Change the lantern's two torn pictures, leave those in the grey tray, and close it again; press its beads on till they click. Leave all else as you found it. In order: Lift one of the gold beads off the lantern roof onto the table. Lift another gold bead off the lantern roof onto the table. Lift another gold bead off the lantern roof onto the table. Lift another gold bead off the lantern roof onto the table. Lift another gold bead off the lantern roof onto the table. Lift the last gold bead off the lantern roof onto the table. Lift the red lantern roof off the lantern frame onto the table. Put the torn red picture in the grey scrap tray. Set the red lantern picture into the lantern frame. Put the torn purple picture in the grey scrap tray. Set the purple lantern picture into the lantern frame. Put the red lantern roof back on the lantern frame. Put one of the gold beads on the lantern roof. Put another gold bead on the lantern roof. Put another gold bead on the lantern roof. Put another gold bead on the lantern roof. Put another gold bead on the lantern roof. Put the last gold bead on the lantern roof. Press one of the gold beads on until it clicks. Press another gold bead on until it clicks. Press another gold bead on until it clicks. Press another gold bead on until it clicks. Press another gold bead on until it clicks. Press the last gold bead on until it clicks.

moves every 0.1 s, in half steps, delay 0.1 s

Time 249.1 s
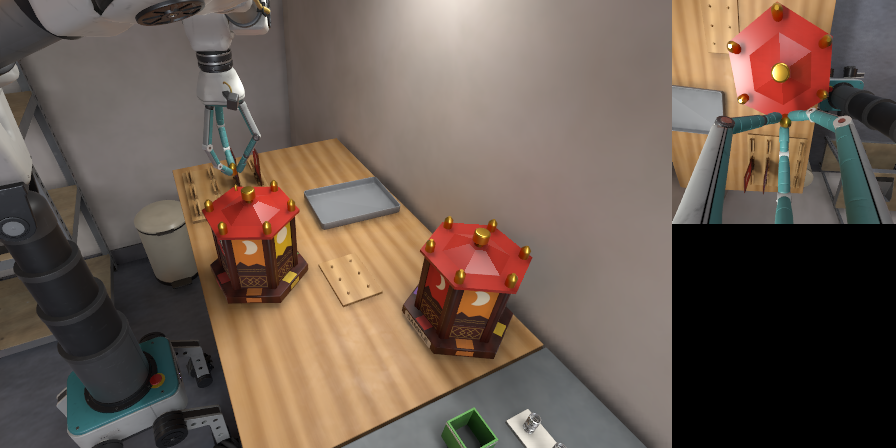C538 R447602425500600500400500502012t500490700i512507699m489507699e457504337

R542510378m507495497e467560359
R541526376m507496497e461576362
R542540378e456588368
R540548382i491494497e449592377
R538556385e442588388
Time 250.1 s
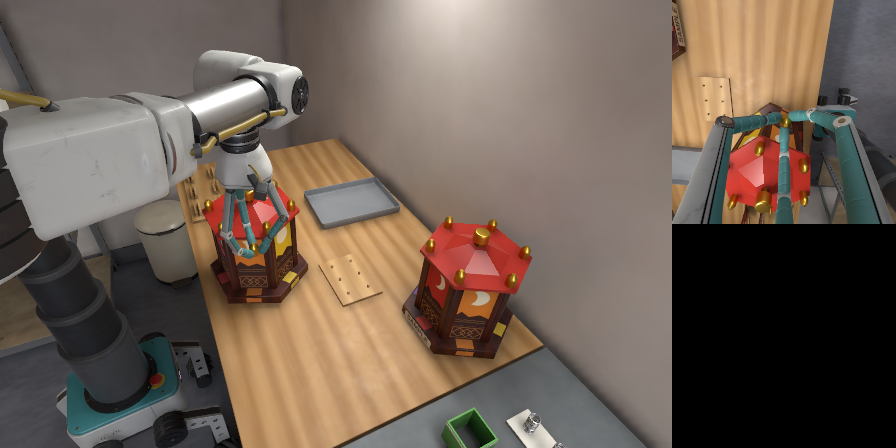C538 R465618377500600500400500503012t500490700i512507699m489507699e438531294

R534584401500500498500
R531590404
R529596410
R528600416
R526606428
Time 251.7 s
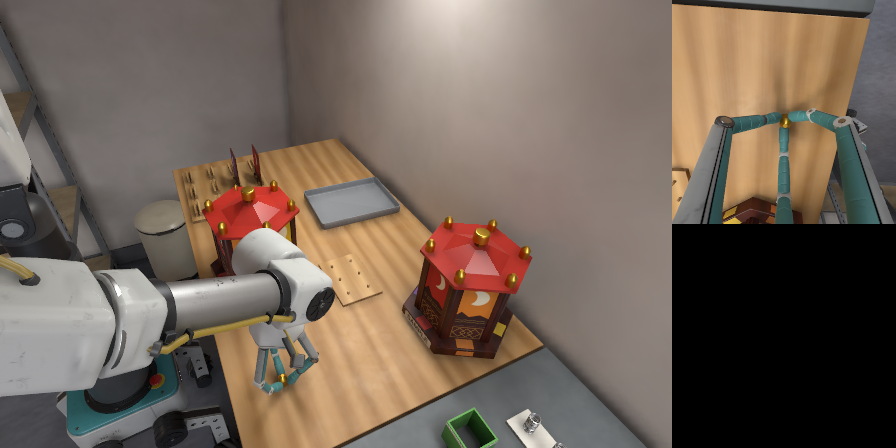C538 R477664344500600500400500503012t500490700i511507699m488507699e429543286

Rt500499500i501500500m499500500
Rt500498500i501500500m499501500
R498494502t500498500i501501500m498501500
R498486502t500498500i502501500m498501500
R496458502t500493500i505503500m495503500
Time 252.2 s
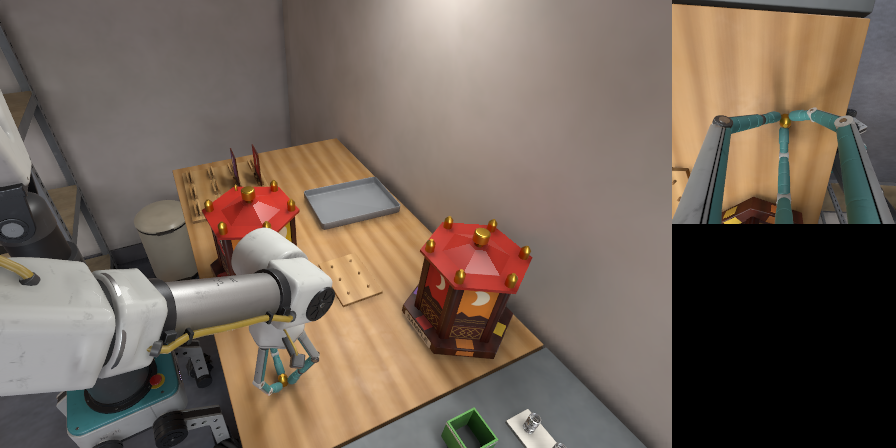C538 R477663344500600500400500503016t500488699i513508699m487508699e429543286

R493428505t500488500i510505500m491505500
R482402520t500488500
R473388540
R461386559
R454390572
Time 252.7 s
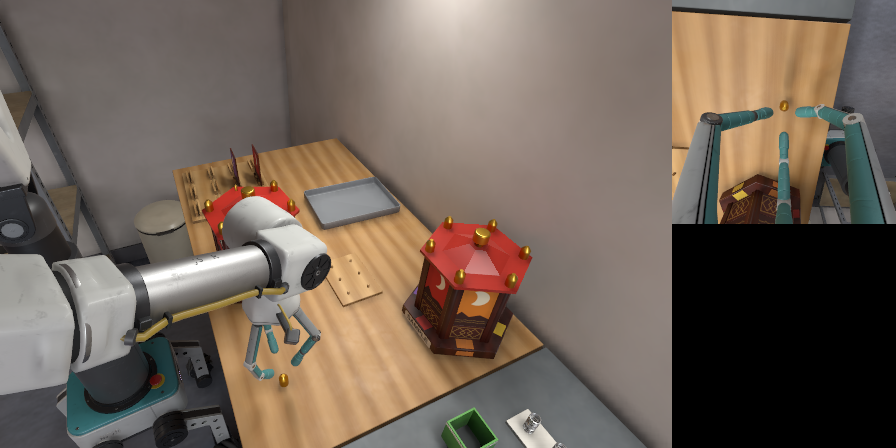C538 R474647348501600500400501503040t500474700i523513699m477513699e424542282

R449396581
R446402585
R442406590
R441410592
R439414594
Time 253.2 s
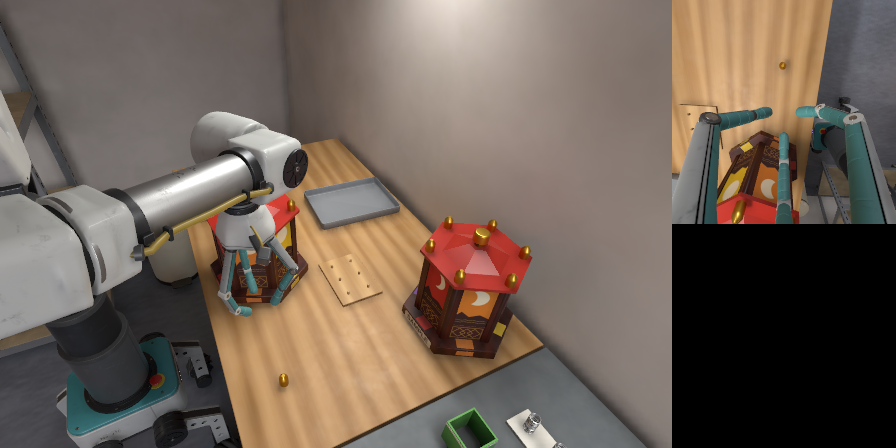C538 R464626365501600500400501503040t500474700i523513699m477513699e430539286

R437418596
R435420598
R436424600e565458571
R434428603e566450581
R432432605e565448589
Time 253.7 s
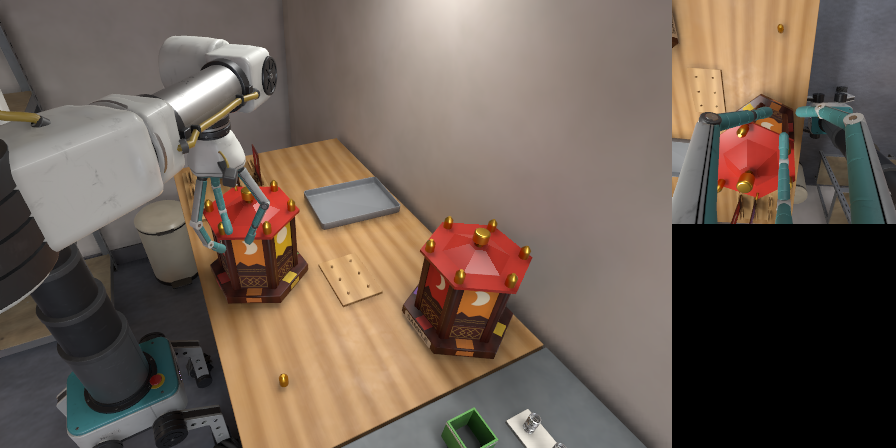C538 R451609386501600500400501503040t500474700i523513699m477513699e444530301

R430438607e562448599
R430448607e557448608
R434468601
R442488588
R459518559
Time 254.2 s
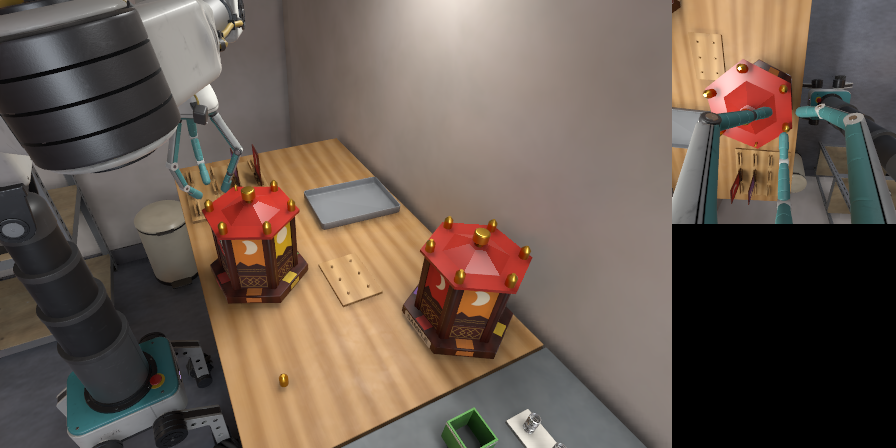C538 R438599408501600499400501503040t500474700i523513699m477513699e457519325

R476538533
R489536511
R494520503
hold
hold
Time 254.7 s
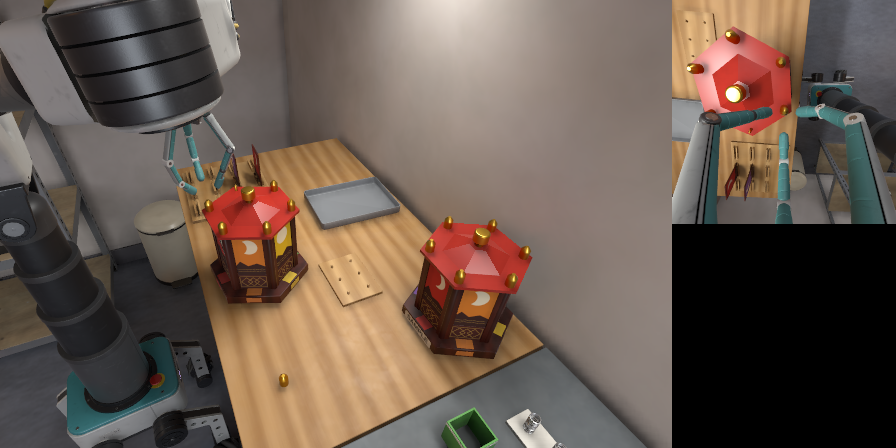C538 R434604413500600500400500503040t500474700i523513699m477513699e460521330

hold
R498512502t500505500i497498500m504498500
R498526502
R498542502t500505500i497498500m504498500
R496548502t500505500i497498500m504498500
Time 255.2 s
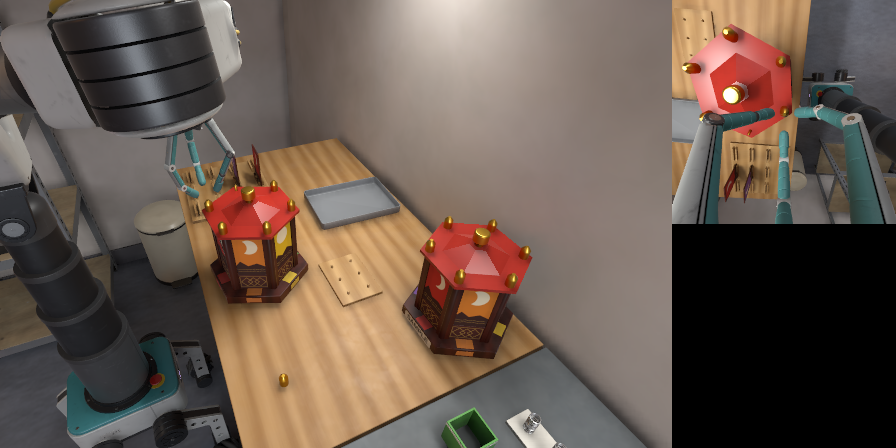C538 R434607414500600500400500503033t500478700i521512699m480511699e460522331

R496548502t500505500i497498500m504498500
R496542500t500505500i497498500m504498500
R496534500t500505500i497498500m504498500e501514494
R496526500t500505500i497498500m504498500e500508496
Rt500505500i497498500m504498500
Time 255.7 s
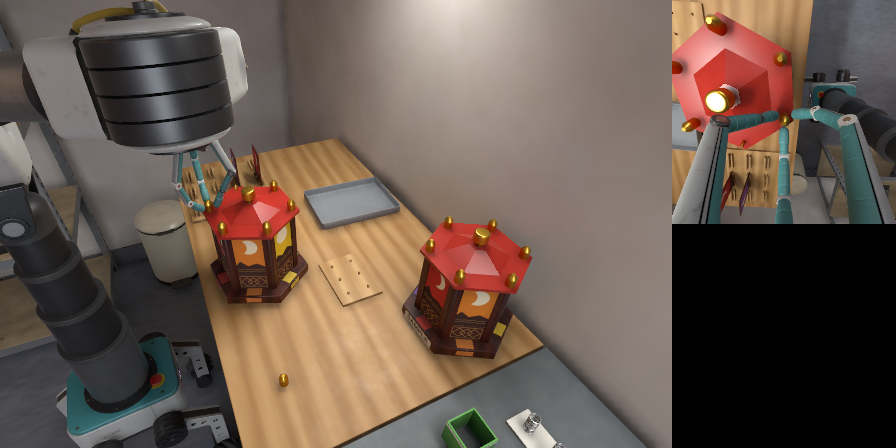C538 R434617414500600500400500503020t500486700i516509699m486508699e462526332

Rt500505500i497498500m504498500
Rt500500499i497498501m499500500
R496500500t500499500i497498501
Ri496498501
Ri495498500
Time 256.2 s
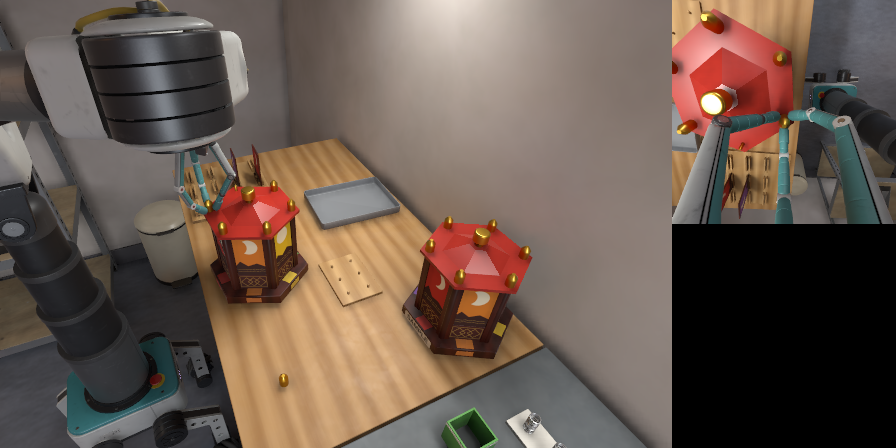C538 R434618414500600500400500503016t500487700i512506700m486508699e462526332

Rt500502499i498499499m501500500
R498498502t500507498i493496497m507496498
R498496502t500509497i490494496m510494497
R498492502i490494496
R498486502t500509497i487493495m510494496
R496480502t500510496i485491494m512493495
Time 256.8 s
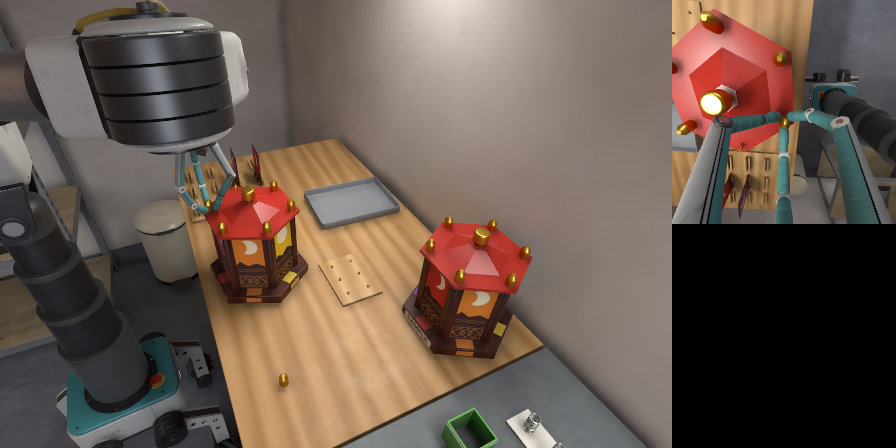C538 R434618414500600500400500503012t500488699i510506700m488507699e462526332

R496474502t500512496i483490493m515492494
R496470500t500513495i482489492m517491493
R496480500t500510497i485490493m513493495
hold
hold
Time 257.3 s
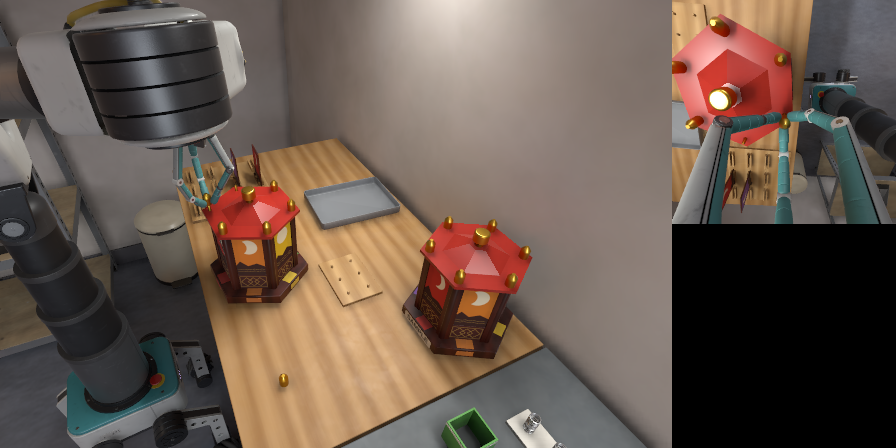C538 R434614414500600500400500503011t500489699i510506700m488507699e461525332

hold
R503476490i486491494m513494495
R511456473t500508497i488492495m511495496
R525452441i489492495m510496496
R538466411500498500500t500507498i489493496
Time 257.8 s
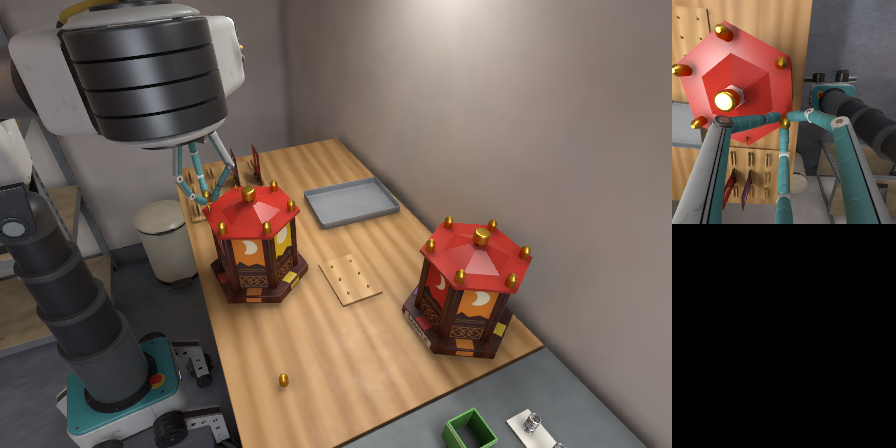C538 R435609411500600500400500503012t500489699i510505700m488507699e459524325

R549488391i489494496m508495497
R552508383t500506498i489495496m507494497
R554526383i489496496m506493498
R553538385498500500500
R551550389i489496496
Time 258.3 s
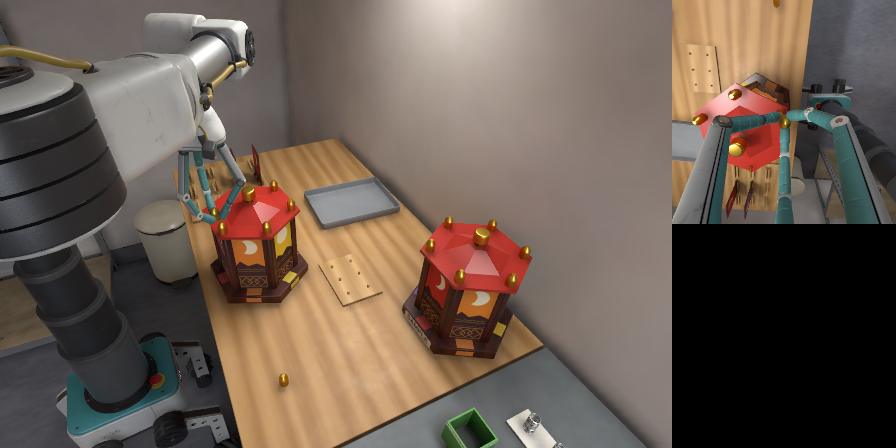C538 R446610388500600501400500502012t500489699i511505700m488508699e442533298

R550560393t500506498
R546570398i491495496m508495497
R543578402
R540590411
R537598419
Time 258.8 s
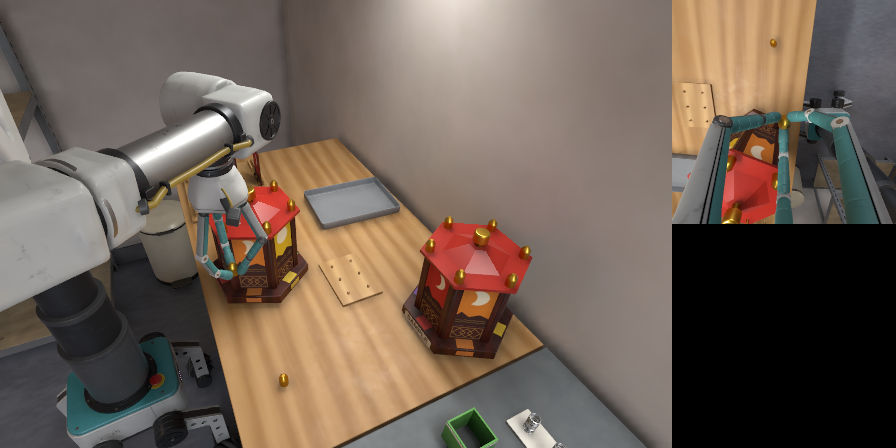C538 R456622368499600500400499502012t500489699i510506699m487507699e428539285

R532608430
R527614440
R519620455
R514622466t500507498i489493496m510495496
R508608481t500508497i488492495m512494495
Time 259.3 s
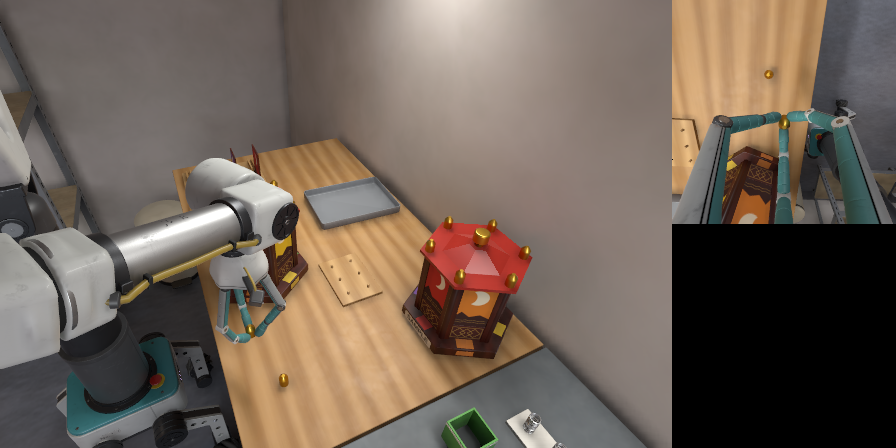C538 R463648353499600500400499502012t500489699i510506699m487507699e424543282

R503586490
R498558496i487493495
R496536500t500505499i490496497m507495498
R496518502
hold
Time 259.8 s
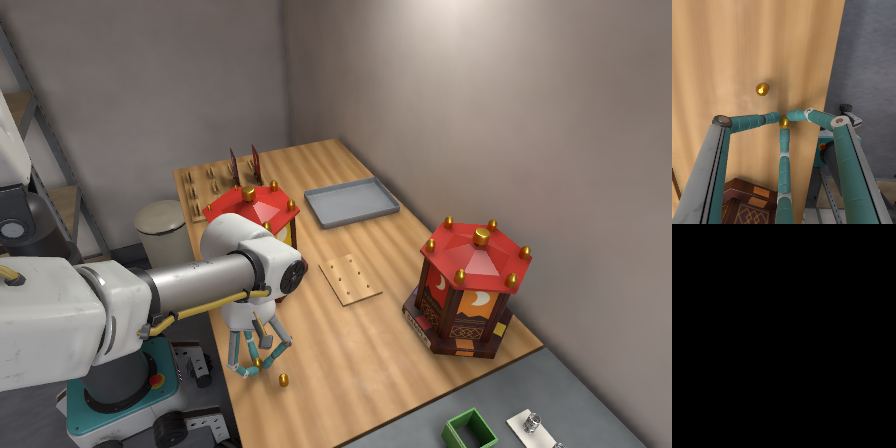C538 R464663351499600500400499502012t500489699i511505699m489508699e427544284

Rm507495497
hold
hold
R498496500t500503499i495498498m504498499
Rt500501500i499500500m500500501
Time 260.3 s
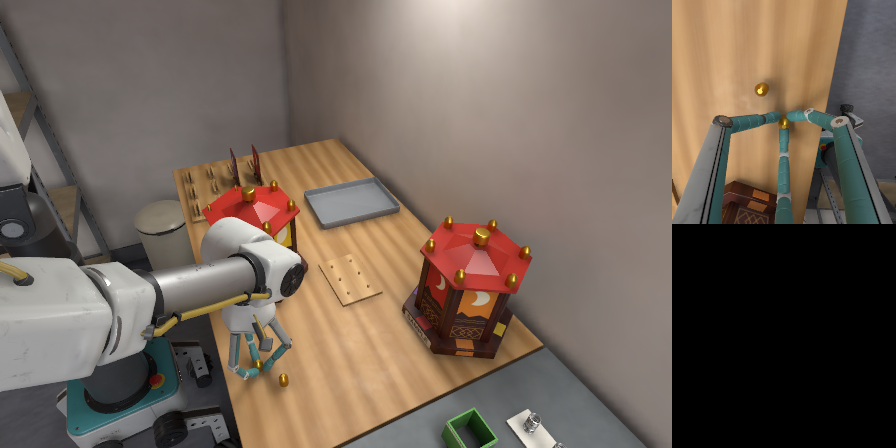C538 R464664351500600500400500502012t500488699i510505700m488507699e428544285

Rt500499500i501500500m499501500
Rt500498500i501501500m499501500
R496494502t500497500i502501500m498501500
R496486502t500497500i502501500m498501500
R496462502t500492500i508505500m493504500
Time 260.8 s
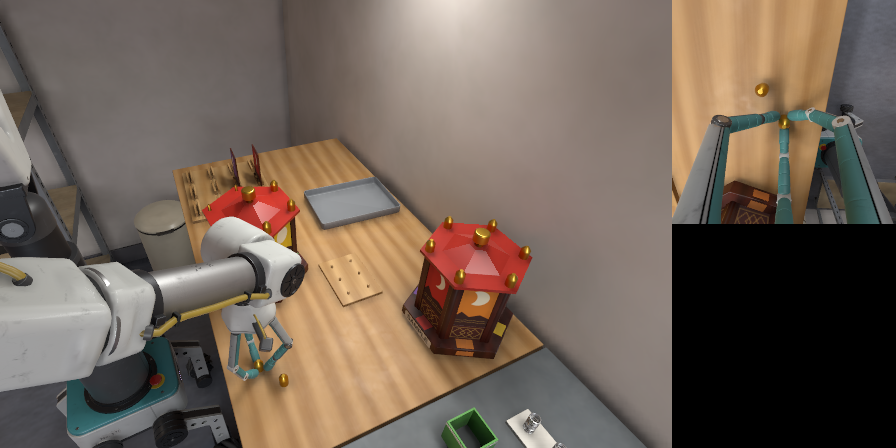C538 R464664351500600500400500502018t500485700i512506700m486509700e428544285

R495434507t500489500i510506500m491505500
R488408522m493504500
R480392539
R474386555
R469388564
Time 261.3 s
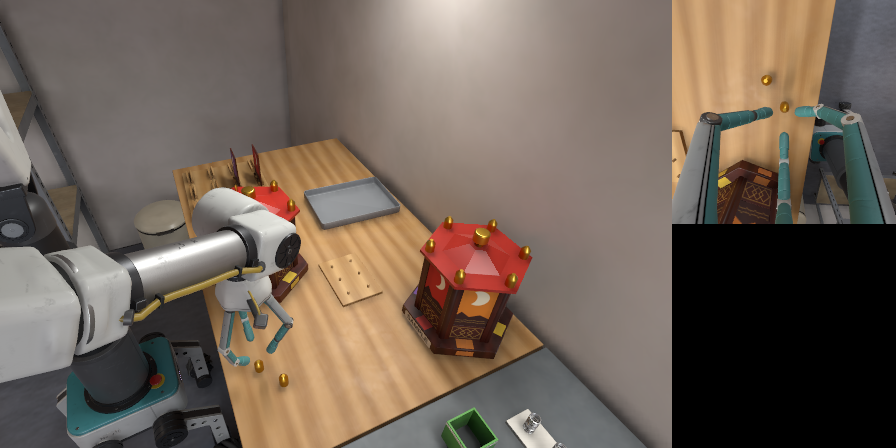C538 R463648355500600500400500502040t500474700i523512700m477514700e424542282

R466390571
R465392575
R463394579
R463396581
R462398583
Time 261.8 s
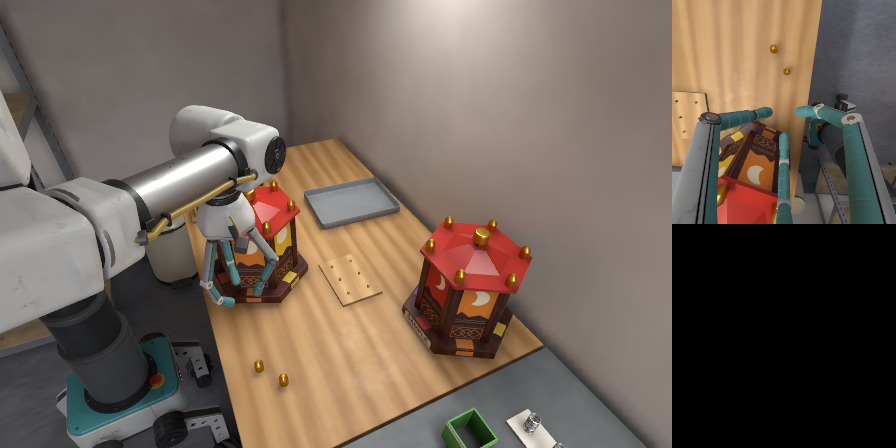C538 R457628368500600500400500502040t500474700i523513700m477514700e429541286

R462400583
R460404585
R460410585e556438564
R461428581
R468446570
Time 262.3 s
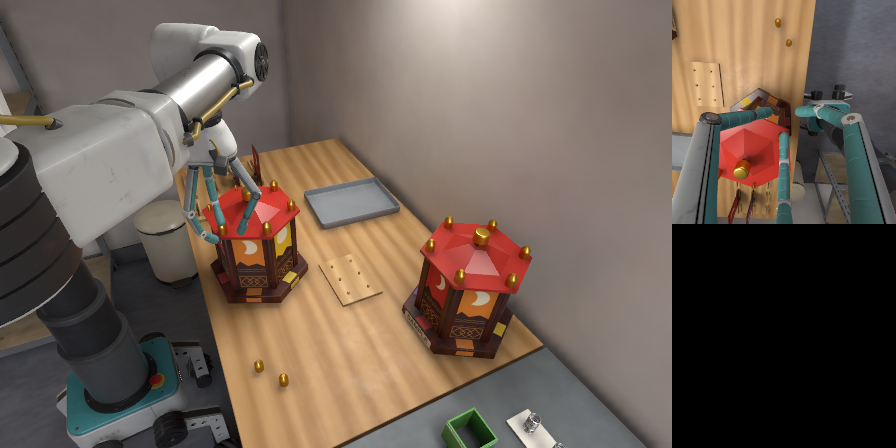C538 R449606388500600500400500502040t500474700i523513700m477514700e445531301

R476482549
R485512528
R491520511
R494514503
hold
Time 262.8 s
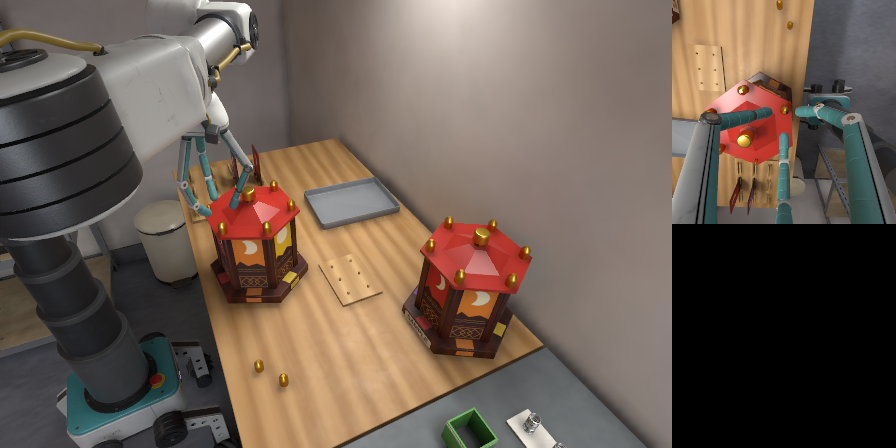C538 R445604396500600500400500502040t500474700i523513700m477514700e450528308

hold
hold
hold
R498510502t500505500i494497500m505497500
R498526502
R498540502t500505500
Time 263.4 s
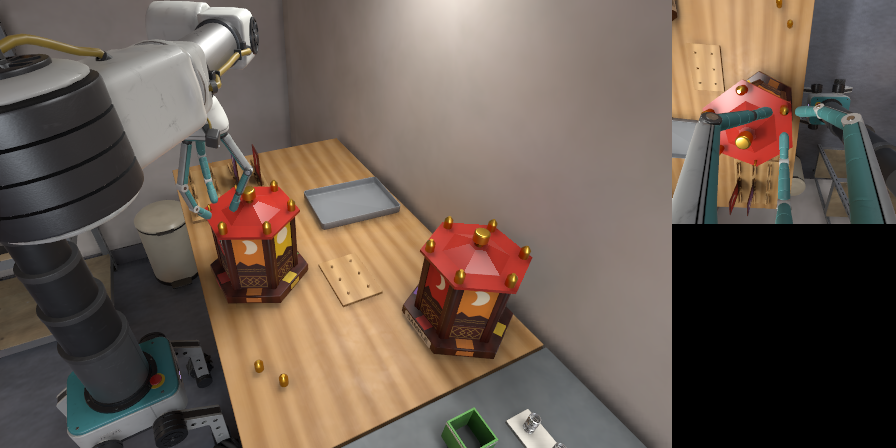C538 R445606396500600500400500502035t500476700i520511700m479512700e450529308

R496546502t500505500i494497500m505497500
R496546500t500505500i494497500m505497500
R496540500t500505500m505497500
R496532500t500505500i494497500m505497500
R496524500t500505500i495497500m505497500
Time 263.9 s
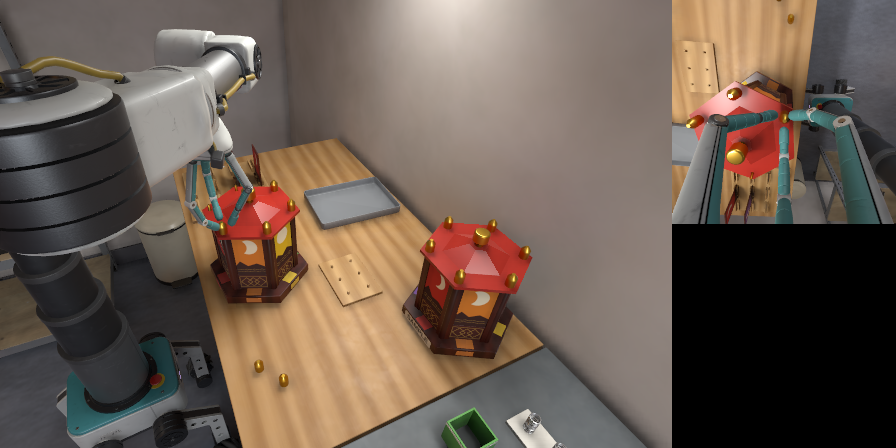C538 R445614396500600500400500502018t500484700i512507700m486508700e451532309

R496516502t500505500i499499500m501499500
R498508502t500502500m500500499
Rt500506497i489494495m509495496
Rt500511495i481489492m518490493
hold
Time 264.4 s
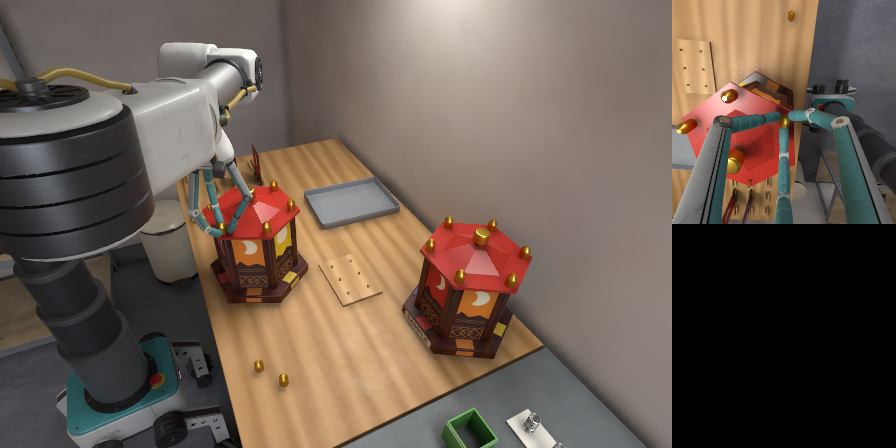C538 R445618396500600500400500502012t500489699i510506700m488506699e451533309

Rm516492494
hold
Ri481489492m516493494
R498494500t500511497m517493494
R498492500
R496486500t500511496m518492493
R496480500t500513495i478487490m521491492
R496474500t500514494i477486489m523490490
R496472500i476486489
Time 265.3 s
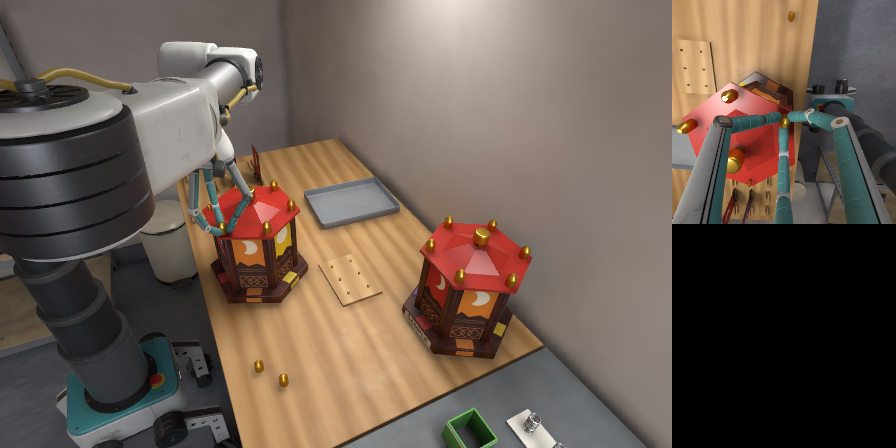C538 R445617396500600500400500502011t500490699i510506700m489506699e451533309

R496482502i477486490
Rm522490491
hold
R496496500
Ri475488489
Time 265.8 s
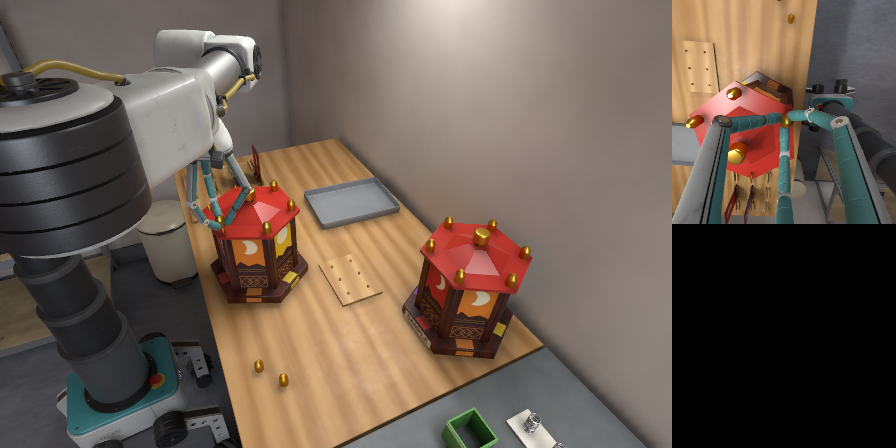C538 R445614396500600500400500502011t500490698i511506700m490507699e451532308

hold
R502490496t500511497i476489490m518490493
R509476489t500510497i478490491m516491494e483494474
R524480469t500509497i479491491m515492494e469498457
R544498446t500508497i480492492m515493494
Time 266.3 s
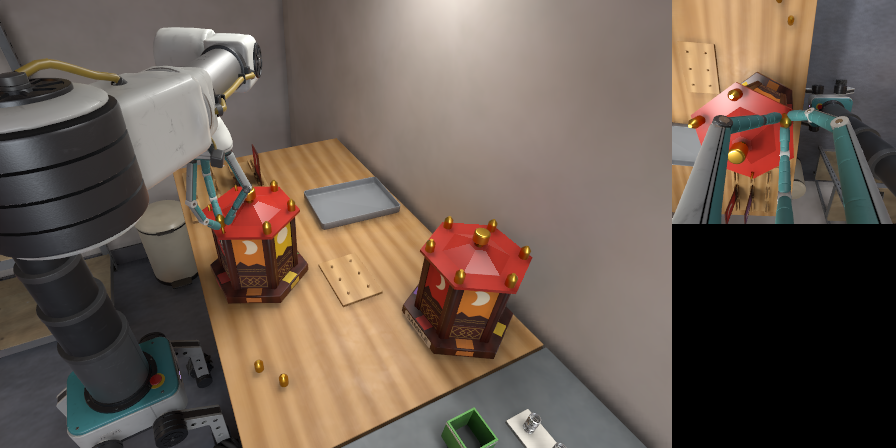C538 R446611394500600500400500502011t500490698i511506700m490507699e449531306

R560528428t500508498i481492493m514493495
R569552417m514494495
R568568415t500507498i482492493
R566578415
R563586420m513494495
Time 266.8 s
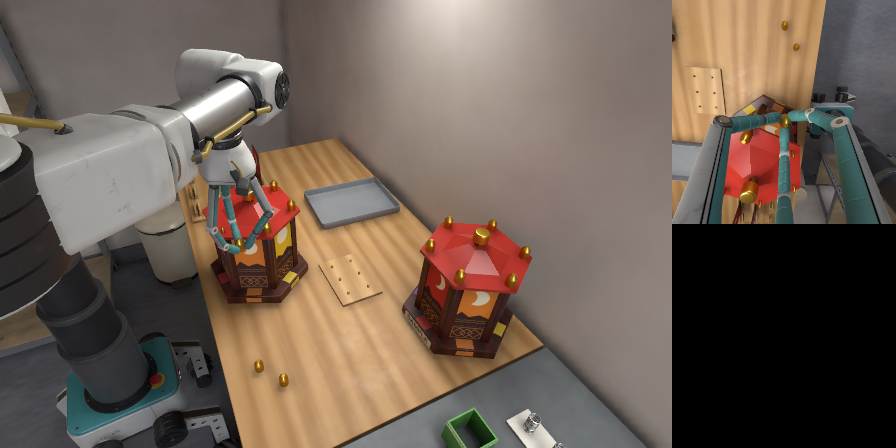C538 R458618381499600500400499502011t500489699i511506700m490507699e440536295

R561592424
R556598431502500498500
R551604437i482493493
R544610444
R537616453
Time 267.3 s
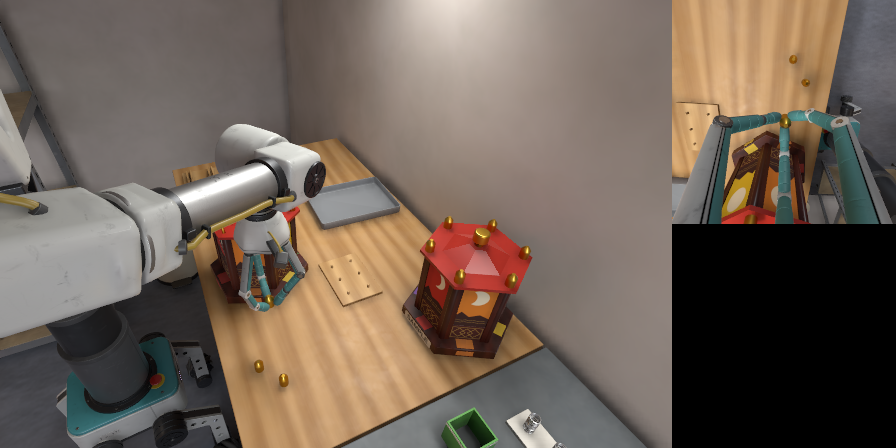C538 R471638365499600501400499502011t500489699i511506700m489507699e433541289

R526610467e518516516
R516596480e523514521
R507572491e523508521
R500546498e514510514
R498526500e507506507
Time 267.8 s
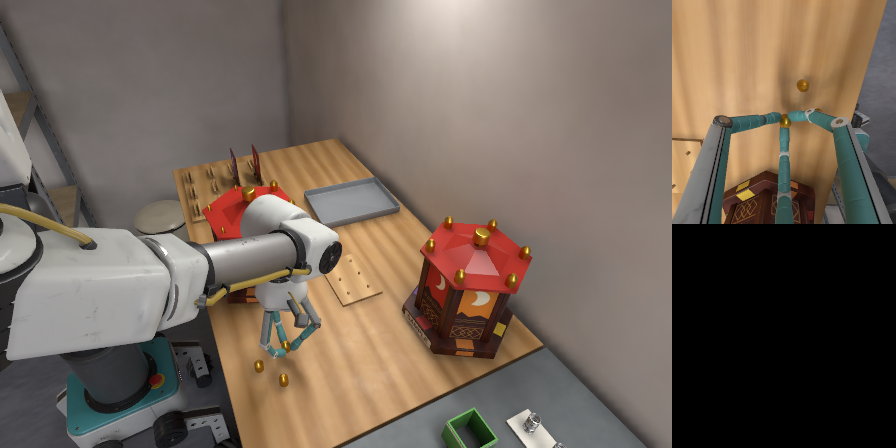C538 R477662358499600501400499502011t500489699i511507700m489507699e437544293

Rt501506498m513495496
hold
hold
hold
Rt500503499i491496497m507497498
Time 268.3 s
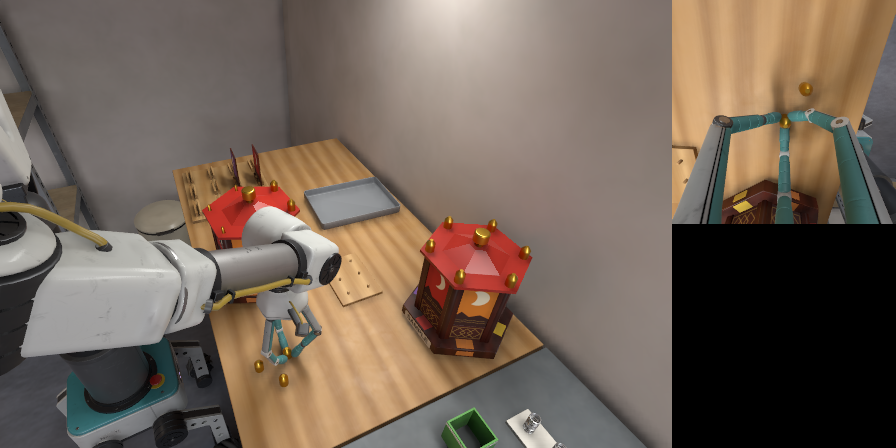C538 R477664358500600501400500502012t500489699i511507700m489507700e438544293

R496496500t500499500i500500501m501500500
Ri501501500m499500500
Rt500499500i501501500m499501500
R498494502t500498500i501501499m498501500
R498486502t500497500i502501500m498502500
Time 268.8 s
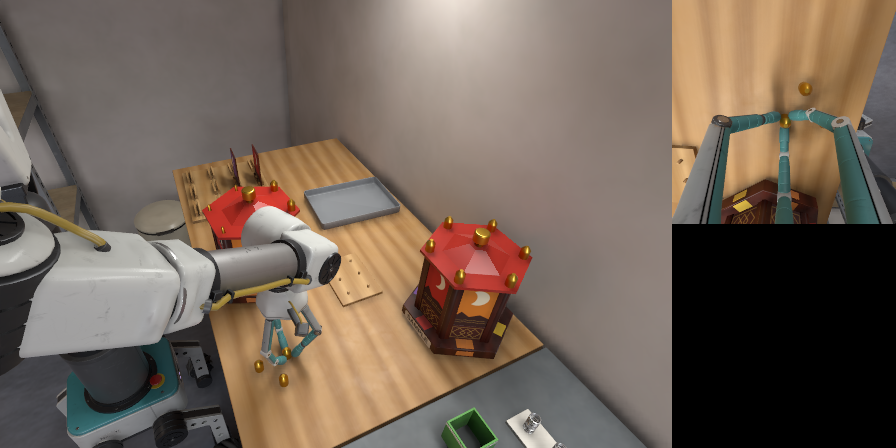C538 R477664358500600501400500502016t500488699i513508701m487508700e437544293

R496458502t500491500i507504499m493504499
R495426507t500488500i510506499m491505499
R492396519
R486378536
R482372553i501500500
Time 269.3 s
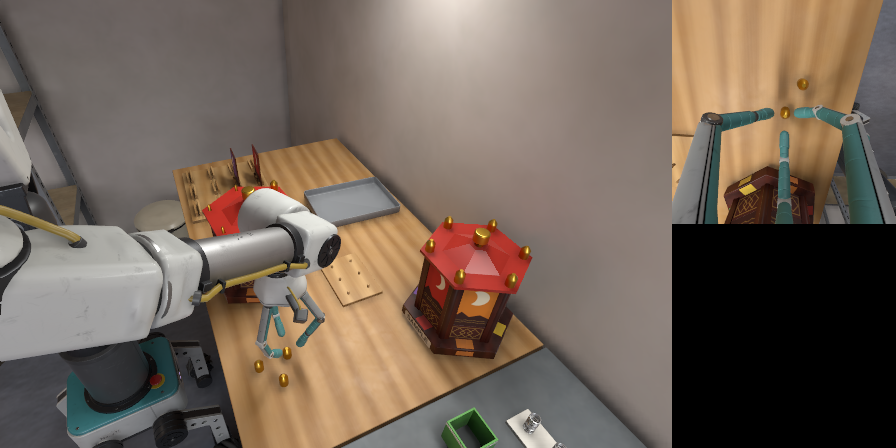C538 R477652360500600501400500502039t500475699i522513700m478513699e434542290

R479372563
R478376571
R477378575
R475382580
R474384584
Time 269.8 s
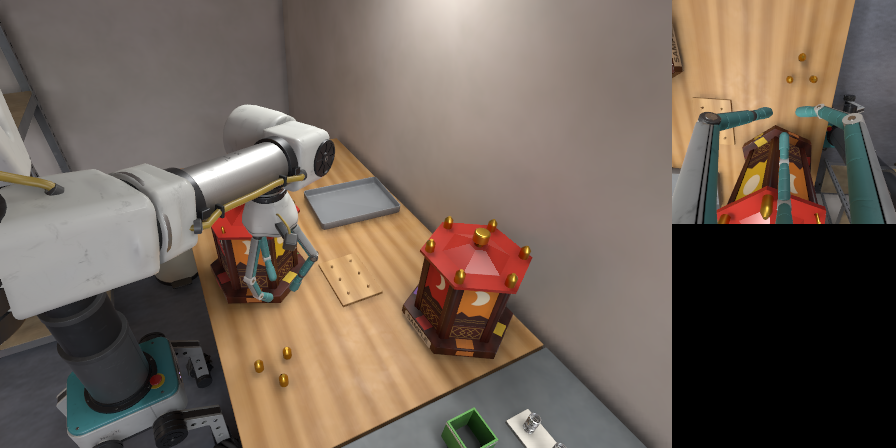C538 R473626374500600501400500502040t500474699i523513700m478514699e438538294

R472386588e544458551
R472392588e545448557
R474410584e541452555
R477434573
R482476551
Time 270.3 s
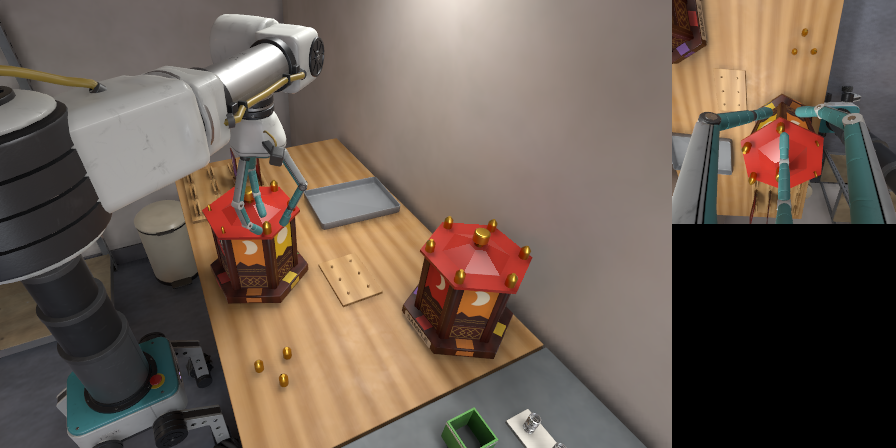C538 R468604391500600501400500502040t500474699i523513700m478514699e448528306

R489508529
R493520513
hold
R496504502500500500500
hold
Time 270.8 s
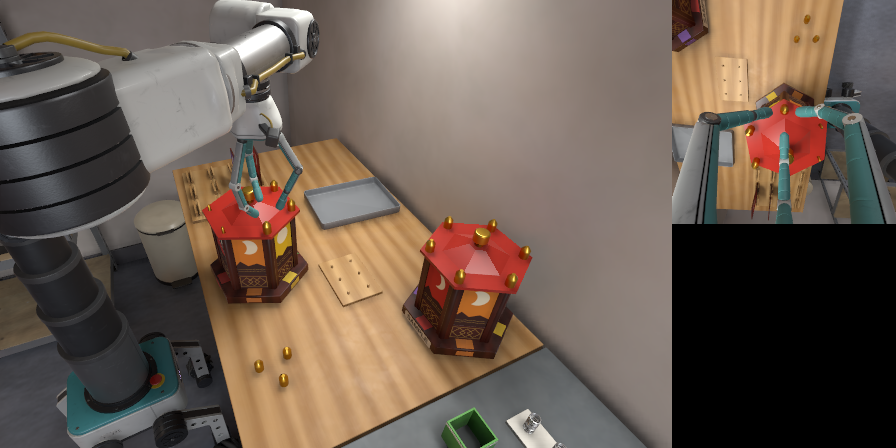C538 R467605396500600501400500503040t500474699i523513700m478514699e450528309

hold
hold
R496512500t500504500i495498500m503497500
R496526500
R496540500i495497500m504498500
